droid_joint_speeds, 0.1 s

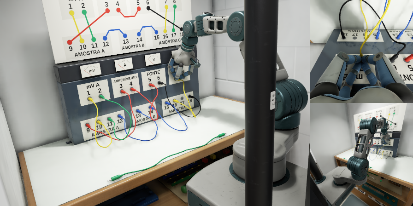R joints 75 -70 24 73 -4 51 -46, 669 -196 205, 54 -1 -84, 60 70 38, 7, tips 0 -15 156, 14 0 156, 0 12 155, -11 0 155. Torso joints 582. Base. Camera -341 549 441, 83 -49 -28, -53 -84 -10

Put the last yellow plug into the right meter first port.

[0.00, 0.00, 0.00, 0.00, 0.00, 0.00, 0.00, 0.87, 0.000, -0.015, 0.000, 0.000, 0.000, 0.000, 0.000, 0.000, 0.000, 0.000, 0.000, 0.000, 0.000, 0.000, 0.000, 0.00]
